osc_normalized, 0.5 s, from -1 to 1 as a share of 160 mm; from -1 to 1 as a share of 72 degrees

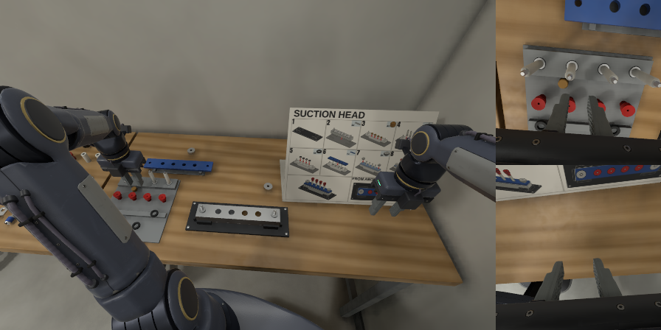R 439 -182 141, 0 0 -100, 29 -96 0, 40. L 332 523 62, 0 -1 -100, 29 -96 1, 24. Base. Camera 46 29 632, 63 24 -74, 36 -93 0

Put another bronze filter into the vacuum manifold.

[0.000, 0.000, 0.000, 0.000, 0.000, 0.000, 0.28, -0.012, 0.123, -0.092, 0.000, 0.000, 0.000, 0.56, 0.000, 0.000, 0.000]
